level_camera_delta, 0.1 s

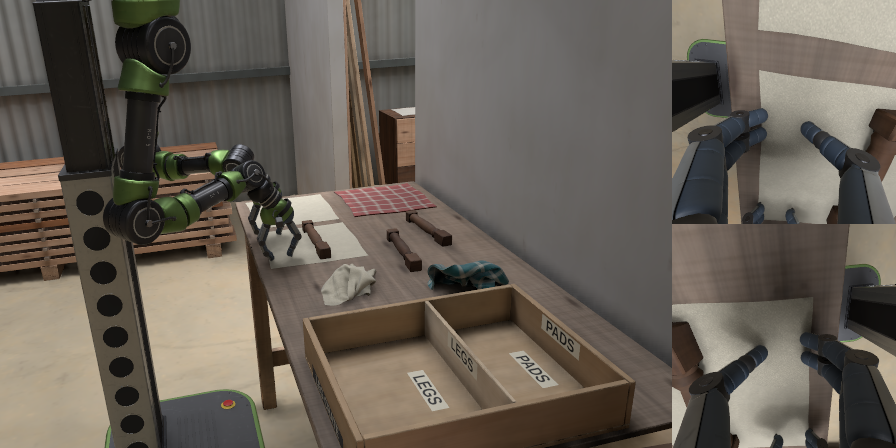R -183 662 1571, 0 100 -1, -97 0 -26, 35, tips 0 -27 146, 12 26 147, -12 26 147. L -228 662 1738, 0 100 0, 97 0 26, 36, tips 0 27 146, 12 -26 146, -12 -26 146. Base. Camera 685, -2 35 94, 100 4 0

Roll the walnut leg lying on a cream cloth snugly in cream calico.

R500502500500500500499t500500500i500500500m500499500 L501502501500500500501t500500500i500501500m500500500 B500500500
